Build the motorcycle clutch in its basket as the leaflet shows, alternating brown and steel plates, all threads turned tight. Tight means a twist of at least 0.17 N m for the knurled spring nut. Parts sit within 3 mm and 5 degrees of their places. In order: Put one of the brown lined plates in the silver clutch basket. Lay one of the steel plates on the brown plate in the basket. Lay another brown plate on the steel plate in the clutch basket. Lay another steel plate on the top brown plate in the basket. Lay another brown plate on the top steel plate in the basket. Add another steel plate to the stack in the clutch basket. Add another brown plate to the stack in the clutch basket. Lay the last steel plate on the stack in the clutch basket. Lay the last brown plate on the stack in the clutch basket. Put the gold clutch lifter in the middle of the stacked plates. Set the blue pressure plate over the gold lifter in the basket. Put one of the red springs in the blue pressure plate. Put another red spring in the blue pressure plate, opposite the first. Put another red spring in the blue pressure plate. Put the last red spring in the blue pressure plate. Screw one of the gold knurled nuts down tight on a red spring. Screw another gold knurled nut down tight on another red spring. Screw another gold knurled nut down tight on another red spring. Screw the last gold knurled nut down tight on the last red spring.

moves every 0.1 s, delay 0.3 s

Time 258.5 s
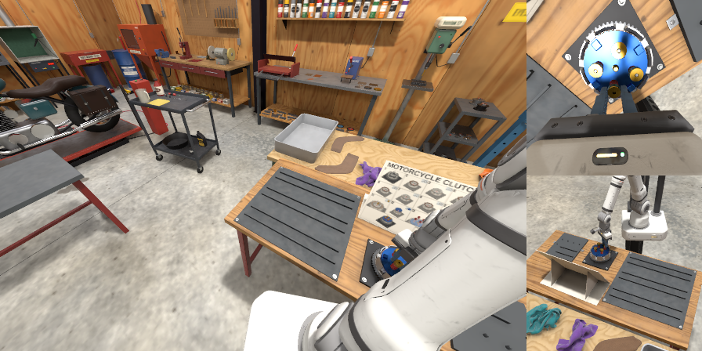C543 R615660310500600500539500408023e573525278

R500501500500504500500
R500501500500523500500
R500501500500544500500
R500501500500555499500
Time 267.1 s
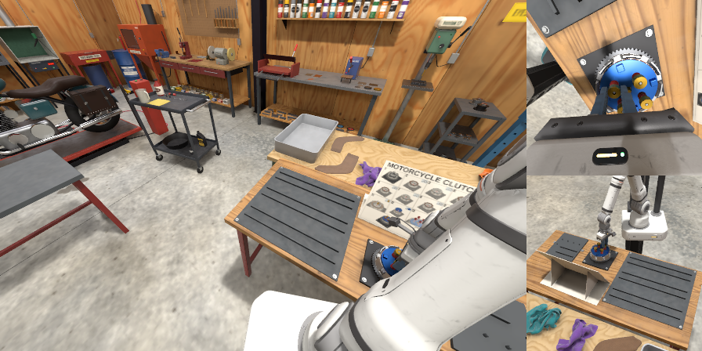C543 R616660310500600500593500537023e574525279

R500500501500560499500
R500500501500556499510
R500500501500536499509
R500500501500514499500
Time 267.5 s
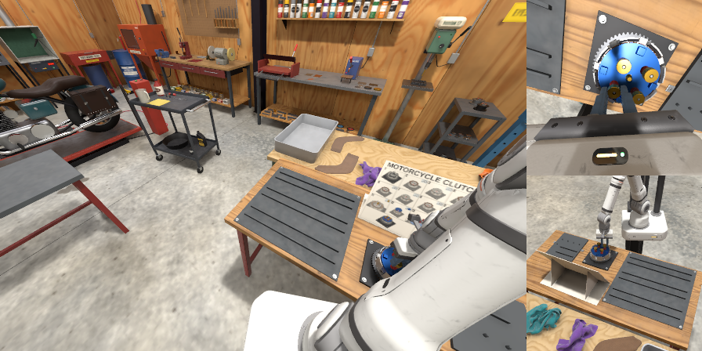C543 R616660310500600500593500463023e574525279

hold
R500500500500496500500
R500500500500476500500
R500500500500454500500
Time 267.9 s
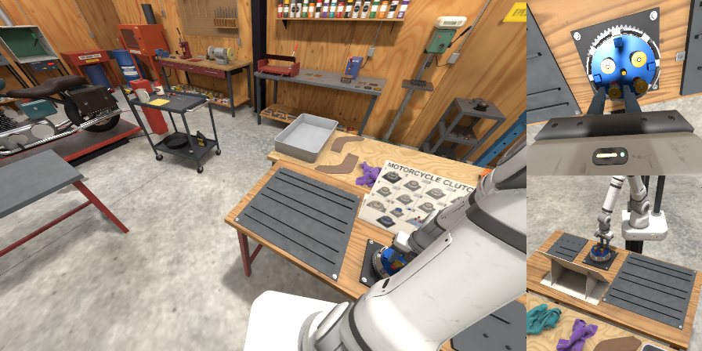C543 R616660310500600500576500435032e574525278

R500499500500442501500
R500499500500440501500
R500500500500440500500
R500500500500440500500
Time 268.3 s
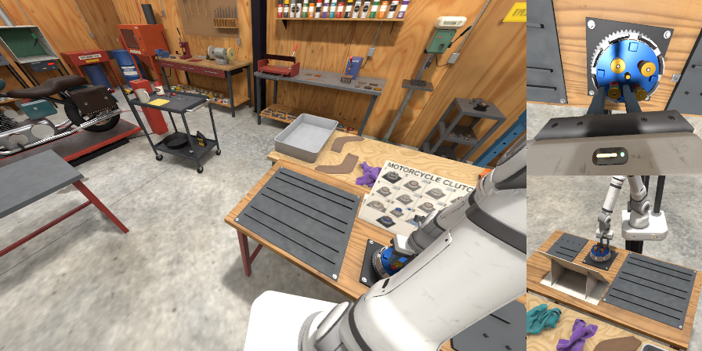C543 R616660310500600500599500484032e574525278

R500500500500439501500
R500500500500439501500
R500500499500440500500
R500500499500440500500
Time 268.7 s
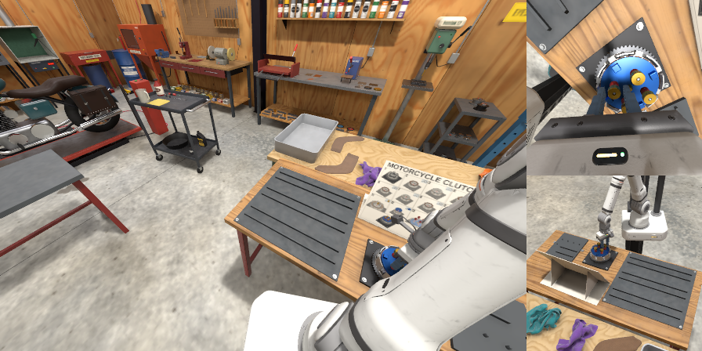C543 R616660310500600500575500566032e574525278

R500500500500440501500
R500500500500440501500
R500500500500440500500
R500499500500440500500
